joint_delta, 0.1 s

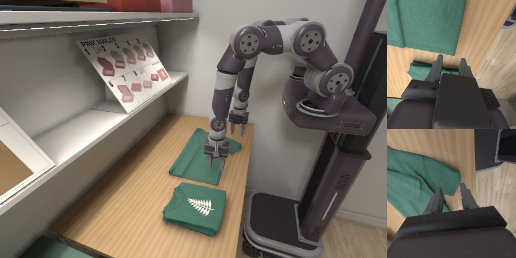R joints -35 42 35 94 -1 8 -51, 342 8 859, 0 0 -100, -100 5 0, 42. L joints 18 43 35 93 2 9 -109, 392 296 856, 0 -1 -100, -100 -1 0, 42. Torso joints 804. Base. Camera 264 895 1410, 30 -80 -52, -94 -33 -4

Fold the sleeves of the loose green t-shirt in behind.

R496527500476500498559500 L501524503482502491497500
